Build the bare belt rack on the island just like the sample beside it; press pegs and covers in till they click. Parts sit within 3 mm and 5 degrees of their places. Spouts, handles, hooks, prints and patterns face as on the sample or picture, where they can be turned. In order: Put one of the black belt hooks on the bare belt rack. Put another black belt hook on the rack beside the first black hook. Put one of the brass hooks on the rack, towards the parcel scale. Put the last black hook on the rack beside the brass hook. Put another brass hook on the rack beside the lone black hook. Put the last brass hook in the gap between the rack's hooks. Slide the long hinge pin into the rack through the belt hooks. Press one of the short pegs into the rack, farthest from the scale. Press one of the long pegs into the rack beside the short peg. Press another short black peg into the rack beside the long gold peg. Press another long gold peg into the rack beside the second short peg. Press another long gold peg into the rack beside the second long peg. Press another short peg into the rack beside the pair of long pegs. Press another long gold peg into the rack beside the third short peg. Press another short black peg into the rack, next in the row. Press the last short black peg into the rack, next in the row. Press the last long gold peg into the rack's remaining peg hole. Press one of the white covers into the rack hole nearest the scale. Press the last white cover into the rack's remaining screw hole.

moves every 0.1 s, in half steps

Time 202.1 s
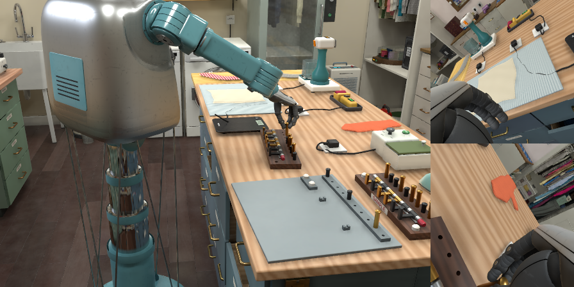C521 R568635639509598481596497527003t515537625i524554625m506556625e536573569 L444600735500600500416500446060t515491625i521416626m504415625e354536707

R499506502
R497516505
R497520505
R498516503
R500512500
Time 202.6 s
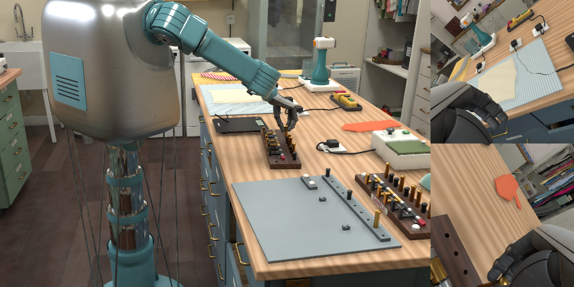C521 R567639640509598481596497527003t515537625i524554625m506556625e535575570 L444600735500600500416500446060t515491625i521416626m504415625e354536707

R500510497
R500510497
Rt500509497
Rt500510496i499498499m500494497
Rt500511496
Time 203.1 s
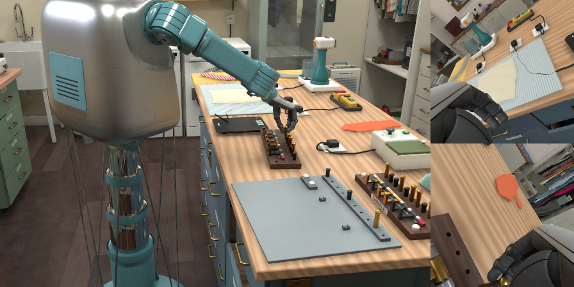C521 R567640640509598481596496527003t515537624i524554625m506555625e535575570 L444600734500600500416500446060t515491625i521416626m504415625e354536707

Rt500511496i499497499m500493497
R501508496t500515495i499496499m500491496
R503512492
R503518492i499495498m499491496
R500524493
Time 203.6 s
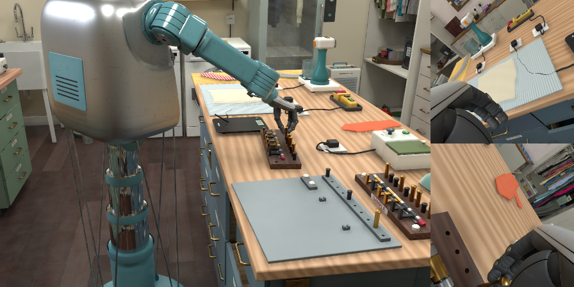C521 R568640639509598482596496527002t515537624i523553624m506555624e535576570 L444600734500600500416500446060t515491625i521416626m504415625e354536707

R499530494
R499534494
R499530494t503516495m500493498
R499524494
hold
